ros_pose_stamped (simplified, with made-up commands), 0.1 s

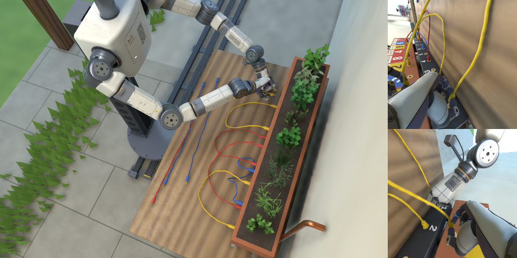R 720 72 133, 74 -5 -67, 7 100 0, 3, tips 18 33 107, 18 57 108, 7 45 63, -10 43 56, -22 42 51. L 722 161 31, 75 9 -65, 7 98 21, 3, tips 17 -33 107, 18 -58 109, 6 -46 62, -10 -43 56, -22 -42 51. Base. Camera 746 -736 1422, -23 37 -90, 94 32 -10
right_pose: {position: {x: 0.7196, y: 0.0725, z: 0.1328}, orientation: {x: 0.033, y: 0.913, z: -0.012, w: 0.407}}
right_gripper: {position: 0.0030}
right_thumb: {thumb_x: 0.0176, thumb_y: 0.0332, thumb_z: 0.1069}
right_index: {index_x: 0.0185, index_y: 0.0572, index_z: 0.1081}
right_middle: {middle_x: 0.0067, middle_y: 0.0452, middle_z: 0.0628}
right_ring: {ring_x: -0.0103, ring_y: 0.0432, ring_z: 0.0561}
right_little: {little_x: -0.0220, little_y: 0.0419, little_z: 0.0511}
left_pose: {position: {x: 0.7221, y: 0.1610, z: 0.0311}, orientation: {x: 0.074, y: 0.906, z: 0.082, w: 0.408}}
left_gripper: {position: 0.0033}
left_thumb: {thumb_x: 0.0170, thumb_y: -0.0333, thumb_z: 0.1066}
left_index: {index_x: 0.0182, index_y: -0.0577, index_z: 0.1085}
left_middle: {middle_x: 0.0063, middle_y: -0.0456, middle_z: 0.0622}
left_ring: {ring_x: -0.0099, ring_y: -0.0432, ring_z: 0.0555}
left_little: {little_x: -0.0218, little_y: -0.0419, little_z: 0.0505}
base: {forward: 0.0000, left: 0.0000, turn_left: 0.000}

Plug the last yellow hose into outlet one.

right_pose: {position: {x: 0.7233, y: 0.0720, z: 0.1331}, orientation: {x: 0.031, y: 0.915, z: -0.011, w: 0.403}}
right_gripper: {position: 0.0000}
right_thumb: {thumb_x: 0.0186, thumb_y: 0.0443, thumb_z: 0.1016}
right_index: {index_x: 0.0215, index_y: 0.0453, index_z: 0.1002}
right_middle: {middle_x: 0.0067, middle_y: 0.0444, middle_z: 0.0626}
right_ring: {ring_x: -0.0107, ring_y: 0.0427, ring_z: 0.0556}
right_little: {little_x: -0.0213, little_y: 0.0410, little_z: 0.0518}
left_pose: {position: {x: 0.7249, y: 0.1604, z: 0.0307}, orientation: {x: 0.075, y: 0.911, z: 0.082, w: 0.397}}
left_gripper: {position: 0.0000}
left_thumb: {thumb_x: 0.0170, thumb_y: -0.0382, thumb_z: 0.1036}
left_index: {index_x: 0.0198, index_y: -0.0508, index_z: 0.1045}
left_middle: {middle_x: 0.0063, middle_y: -0.0451, middle_z: 0.0625}
left_ring: {ring_x: -0.0104, ring_y: -0.0429, ring_z: 0.0560}
left_little: {little_x: -0.0213, little_y: -0.0415, little_z: 0.0505}
